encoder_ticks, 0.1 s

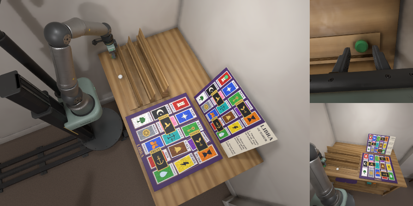R joints -23 14 18 122 -6 45 46, 356 256 849, 0 0 -100, 3 100 0, 44. Torso joints 391. Camera 301 -595 1860, 16 35 -92, 91 -41 0
1791,2211,2256,3433,1980,2559,2575,44,391

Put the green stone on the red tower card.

1786,2230,2252,3443,1969,2530,2585,44,391
